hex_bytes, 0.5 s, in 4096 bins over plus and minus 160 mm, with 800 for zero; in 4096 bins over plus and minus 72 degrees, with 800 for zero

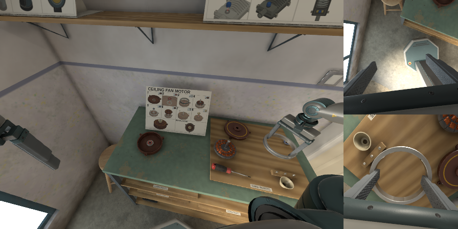R 569 596 375, 0 100 0, -45 0 89, 107. L -360 314 125, 0 100 0, 96 0 29, 128. Base. Camera 1592, 0 70 71, 100 0 0

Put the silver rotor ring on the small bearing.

CD9B4F7B58008008000008047FE801800800800000800800800
